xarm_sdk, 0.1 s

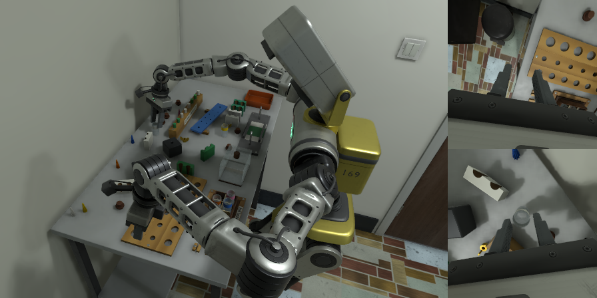R 637 -213 59, 11 17 -98, 83 -56 0, 38. L 438 360 171, 21 0 -98, 0 -100 0, 37. Base. Camera 179 792 833, 13 -76 -64, -97 -22 6
right.set_servo_cartesian([636.8, -213.0, 59.1, -179.8, -12.0, 56.1])
right.set_gripper_position(290)
left.set_servo_cartesian([438.0, 359.8, 170.9, -179.9, -12.0, 0.2])
left.set_gripper_position(288)
base.move(0.0, 0.0, 0.0)

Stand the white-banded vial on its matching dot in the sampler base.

right.set_servo_cartesian([637.8, -213.0, 54.1, -179.8, -12.1, 56.1])
left.set_servo_cartesian([438.0, 360.0, 170.7, -179.9, -12.0, 0.2])
